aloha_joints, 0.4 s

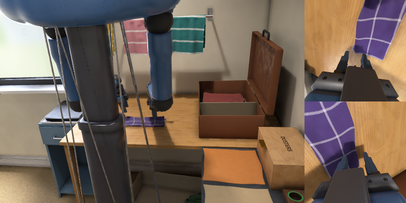R joints -18 1 90 -3 -71 -69, 502 -91 809, 34 6 -94, 94 -6 34, 50. L joints -15 0 98 0 -78 -74, 495 104 846, 33 -8 -94, -95 -2 -32, 40. Torso joints 749. Base. Camera -981 -388 1516, 90 19 -38, 18 -98 -8
[-0.267, -0.005, 1.713, -0.006, -1.365, -1.298, 0.42, -0.308, 0.020, 1.564, -0.045, -1.231, -1.209, 0.53, 0.749, 0.000, 0.000, 0.000]

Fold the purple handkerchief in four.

[-0.335, 0.028, 1.679, -0.063, -1.421, -0.954, 0.42, -0.243, -0.022, 1.725, -0.012, -1.355, -1.288, 0.53, 0.749, 0.000, 0.000, 0.000]
